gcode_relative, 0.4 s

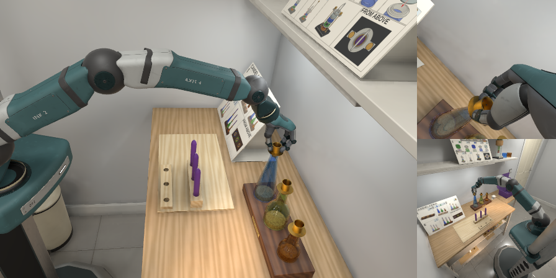R 755 298 247, 0 0 -100, 93 38 0, 17, tips 17 30 124, 21 63 124, 4 63 124. Base. Camera 634 -458 793, -10 80 -59, 98 17 7

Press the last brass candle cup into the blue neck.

G91 G1 X0.5 Y0.4 Z13.7 A0.0 B0.0 C0.0 S2.4
